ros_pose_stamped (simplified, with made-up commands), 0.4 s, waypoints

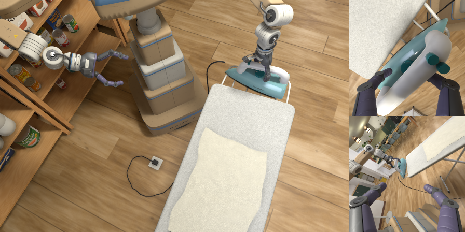R 392 -215 1156, 37 82 -44, 42 -57 -71, 83, tips 0 -54 146, 0 46 147. L 536 322 957, 9 4 -100, -99 10 -8, 64, tips 0 40 146, 0 -40 147. Camera 1020 -180 2013, -40 7 -91, 40 91 -10
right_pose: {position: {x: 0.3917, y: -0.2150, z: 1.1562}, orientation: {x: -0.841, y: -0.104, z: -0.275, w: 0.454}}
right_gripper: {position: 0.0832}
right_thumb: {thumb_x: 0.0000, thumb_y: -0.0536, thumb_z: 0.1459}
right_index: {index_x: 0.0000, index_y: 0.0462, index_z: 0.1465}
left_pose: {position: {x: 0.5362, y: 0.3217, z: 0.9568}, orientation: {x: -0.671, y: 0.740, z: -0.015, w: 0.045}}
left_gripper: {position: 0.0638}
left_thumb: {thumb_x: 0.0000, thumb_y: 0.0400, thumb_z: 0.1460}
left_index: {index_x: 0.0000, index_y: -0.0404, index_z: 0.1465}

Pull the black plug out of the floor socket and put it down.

right_pose: {position: {x: 0.3990, y: -0.2328, z: 1.0839}, orientation: {x: -0.861, y: 0.120, z: -0.219, w: 0.444}}
right_gripper: {position: 0.0637}
right_thumb: {thumb_x: 0.0000, thumb_y: -0.0407, thumb_z: 0.1459}
right_index: {index_x: 0.0000, index_y: 0.0389, index_z: 0.1465}
left_pose: {position: {x: 0.5311, y: 0.3220, z: 1.0155}, orientation: {x: -0.564, y: 0.821, z: -0.035, w: 0.079}}
left_gripper: {position: 0.0599}
left_thumb: {thumb_x: 0.0000, thumb_y: 0.0391, thumb_z: 0.1463}
left_index: {index_x: 0.0000, index_y: -0.0378, index_z: 0.1466}
